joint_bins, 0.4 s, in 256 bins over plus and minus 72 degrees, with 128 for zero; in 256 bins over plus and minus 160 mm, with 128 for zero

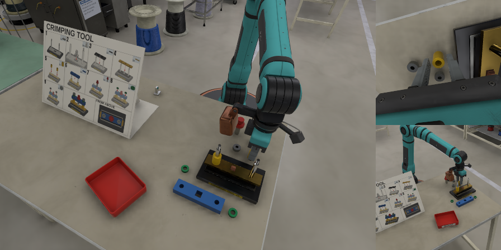R joints -21 3 103 0 74 108, 642 226 35, 0 0 -100, 100 5 0, 35. Base. Camera 1091 219 564, -61 -31 -73, -48 88 3

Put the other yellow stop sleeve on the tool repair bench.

130 128 117 128 139 126 81 128 128 128
